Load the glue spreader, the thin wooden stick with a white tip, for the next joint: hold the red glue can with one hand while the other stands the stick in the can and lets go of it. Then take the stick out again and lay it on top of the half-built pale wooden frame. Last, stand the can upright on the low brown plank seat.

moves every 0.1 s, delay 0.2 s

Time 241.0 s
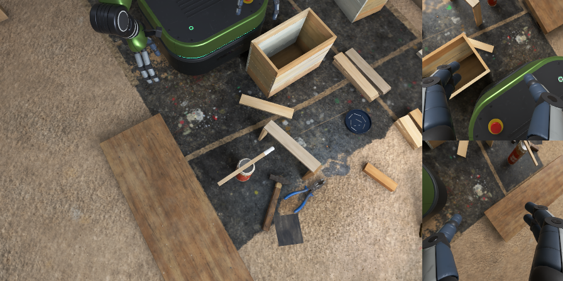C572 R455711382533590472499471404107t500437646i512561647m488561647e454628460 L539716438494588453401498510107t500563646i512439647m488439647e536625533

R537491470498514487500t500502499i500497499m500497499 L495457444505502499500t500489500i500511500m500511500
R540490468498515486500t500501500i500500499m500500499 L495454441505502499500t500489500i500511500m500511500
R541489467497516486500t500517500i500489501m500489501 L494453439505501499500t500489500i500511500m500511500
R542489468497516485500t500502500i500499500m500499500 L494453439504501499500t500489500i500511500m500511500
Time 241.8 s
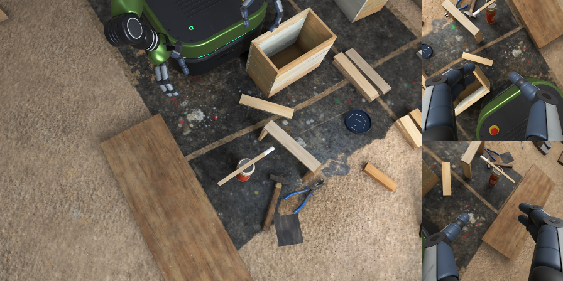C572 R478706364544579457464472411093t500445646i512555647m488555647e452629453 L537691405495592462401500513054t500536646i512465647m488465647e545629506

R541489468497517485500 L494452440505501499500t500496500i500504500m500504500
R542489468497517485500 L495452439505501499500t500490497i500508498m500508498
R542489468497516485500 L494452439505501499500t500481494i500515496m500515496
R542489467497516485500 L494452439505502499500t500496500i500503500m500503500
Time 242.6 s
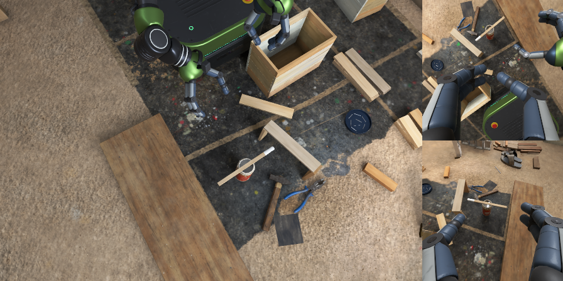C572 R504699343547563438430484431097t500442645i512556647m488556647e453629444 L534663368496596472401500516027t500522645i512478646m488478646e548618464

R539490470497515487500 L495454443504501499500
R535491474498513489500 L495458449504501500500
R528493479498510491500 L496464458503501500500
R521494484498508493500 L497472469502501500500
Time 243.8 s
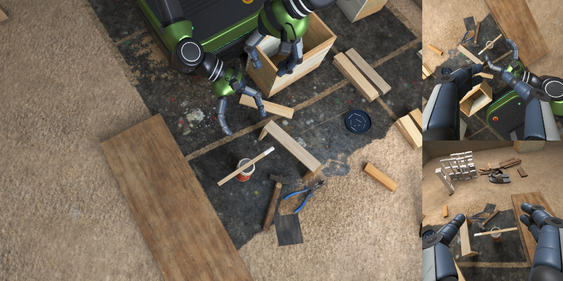C572 R524695328542550424413500451097t500442645i512556647m488556647e457627434 L531641339496598479402500518033t500526645i512476647m488476647e548593434

R500498501
R500497501 L500498502
hold
L500498502
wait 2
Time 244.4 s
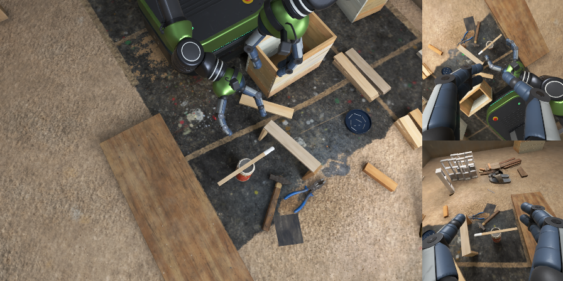C572 R524694328542550424413500451097t500442645i512556647m488556647e457627434 L531640339496598479402500518033t500526645i512476647m488476647e548593434

hold
R500501501 L500501501
R500505501e501506499 L500505501e500505499
R500510501e501511499 L500510501e500510499
R500515501e500517499 L500515501e500516499
R500519500e500521499 L501519501e500520499
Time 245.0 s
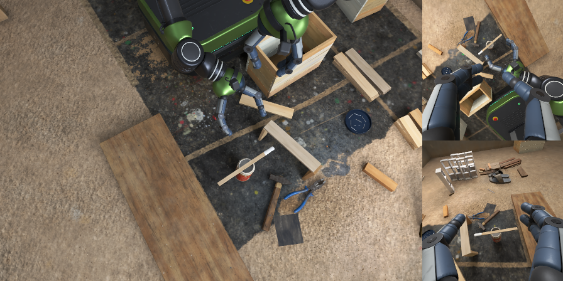C572 R524695328542550424413500451097t500442645i512556647m488556647e457628434 L531641339496598479402500518033t500526645i512476647m488476647e548593434

R500524500e501525498 L501524501e500524499
R500529500e501527497 L501529501e500527499
R500534501e502528496 L500534501e500529500
R500534501e502529496 L500534501e500529500
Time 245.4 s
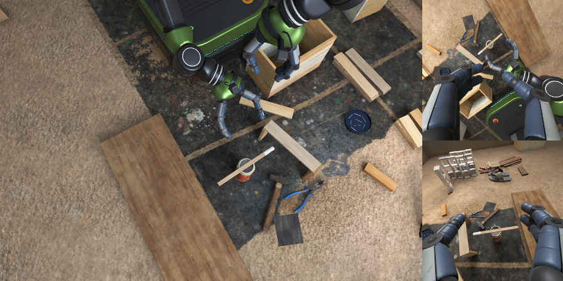C572 R524703328542550424413500451097t500442645i512556647m488556647e457635434 L531649339496598479402500518033t500526645i512476647m488476647e548601434

R501531501e501529497 L500532501e500529499
R501529500e501529498 L500529501e500529499
R501528500e500530499 L500528501e500529499
R500530500e501530498 L500530501e500530499
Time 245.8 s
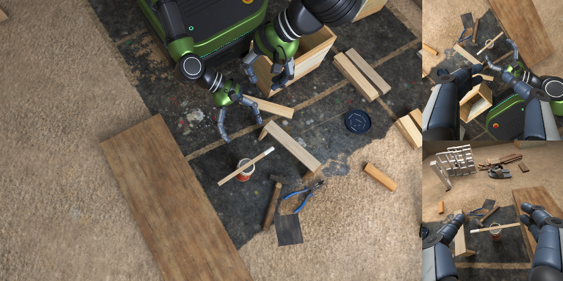C572 R524712328542550424413500451097t500442645i512556647m488556647e458642433 L531658339496598479402500518033t500526645i512476647m488476647e548608434

R500529501e500530499 L500529501e500530499
R500529501e500530499 L500529501e500529499
R500528501e500530500 L500528501e500529499
R500529501e500530499 L500529501e500529499
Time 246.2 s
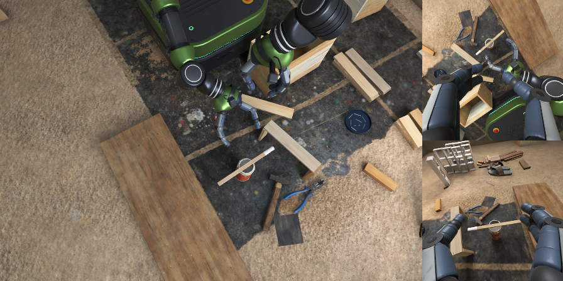C572 R524722328542550424413500451097t500442645i512556647m488556647e458653433 L531668339496598479402500518033t500526645i512476647m488476647e548619434

R500529501e500530499 L500529501e500529499
R500528500e500530499 L500528501e500529499
R500529500e501530499 L500529501e500529499
R500529500e500530499 L500529501e500529499
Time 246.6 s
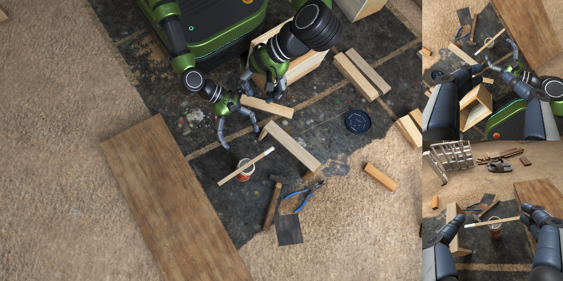C572 R524731328542550424413500451097t500442645i512556647m488556647e458663433 L531677339496598479402500518033t500526645i512476647m488476647e548628434

R500530500e501530498 L500530501e500529499
R500529501e500530499 L501529501e500529499
R500528501e500530499 L501528501e500529499
R500529501e500530499 L501529501e500529499
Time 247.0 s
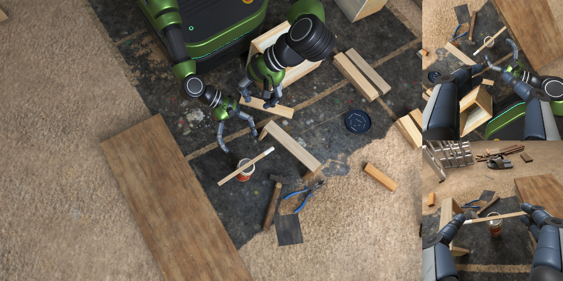C572 R524739328542550424413500451097t500442645i512556647m488556647e458669433 L531685339496598479402500518033t500526645i512476647m488476647e548635434

R500528500e500530499 L500528501e500529499
R500529500e500530499 L500529501e500529499
R500529500e500530499 L500529501e500529499
R500529500e500530499 L500529501e500529499
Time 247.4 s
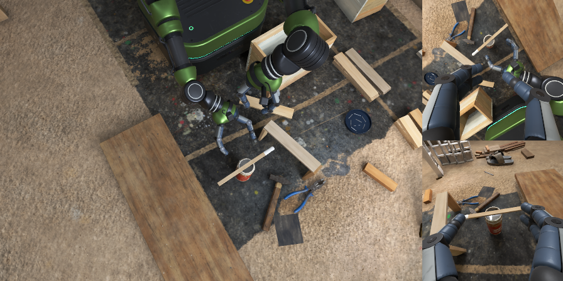C572 R524749328542550424413500451097t500442645i512556647m488556647e458681433 L531695339496598479402500518033t500526645i512476647m488476647e548646434

R500529501e500530499 L500529501e500529499
R500528500e500530499 L500529501e500529499
R500529501e500530499 L500529501e500529499
R500529500e500530499 L500529501e500529499
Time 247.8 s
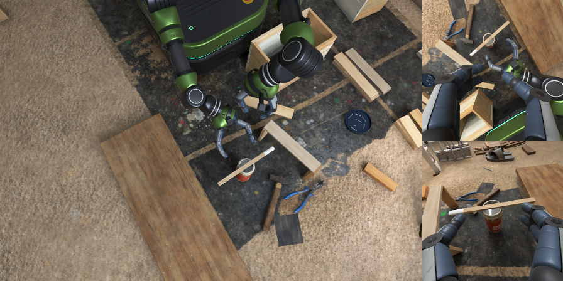C572 R524758328542550424413500451097t500442645i512556647m488556647e458690433 L531704339496598479402500518033t500526645i512476647m488476647e548655434

R500528500e500530500 L500528500e500529499
R500529500e500530499 L500529500e500529499
R500529500e500530499 L500529500e500529499
R500529501e500530500 L500528501e500529499
